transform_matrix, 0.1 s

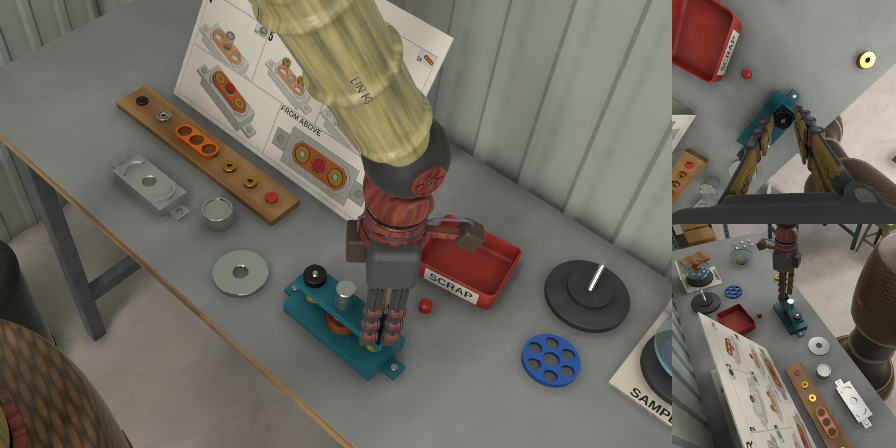R 515 -27 89, 0 1 -100, -53 -85 0, 34. Camera 176 -401 867, 37 52 -77, 84 -54 4
matrix: 0.845 -0.534 -0.005 0.515 -0.534 -0.845 0.005 -0.027 -0.007 -0.002 -1.000 0.089; gripper: 0.034

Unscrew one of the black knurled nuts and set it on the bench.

matrix: 0.473 -0.881 -0.002 0.515 -0.881 -0.473 0.002 -0.027 -0.003 0.001 -1.000 0.088
